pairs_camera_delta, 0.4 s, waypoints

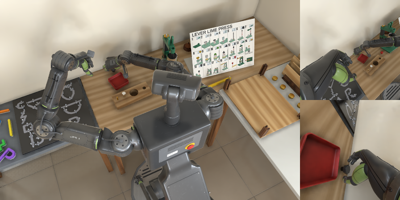R -239 -204 1672, -3 7 100, -99 10 -3, 49, tips 15 13 125, 23 79 126, 6 77 125, -10 40 66, -21 39 59. L -272 -138 1183, 28 50 82, 15 82 -55, 35, tips 16 -21 125, 21 -72 125, 5 -72 125, -13 -72 122, -27 -75 109. Base. Camera 1309, -3 -56 -83

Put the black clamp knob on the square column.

R: position x=+0 y=+1 z=+14 rotation rx=+0.1 ry=-0.1 rz=-0.1 grip=-14 thumb thumb_x=+0 thumb_y=+5 thumb_z=+0 index index_x=+0 index_y=-9 index_z=+0 middle middle_x=+0 middle_y=-8 middle_z=+0 ring ring_x=+0 ring_y=+0 ring_z=+0 little little_x=+0 little_y=+0 little_z=+0 | L: position x=+0 y=+0 z=+0 grip=+1 thumb thumb_x=+0 thumb_y=+0 thumb_z=+0 index index_x=+0 index_y=-1 index_z=+0 middle middle_x=+0 middle_y=+0 middle_z=+0 ring ring_x=+0 ring_y=+0 ring_z=+0 little little_x=+0 little_y=+0 little_z=+0 | base forward=+0 left=+0 turn_left=+0.0
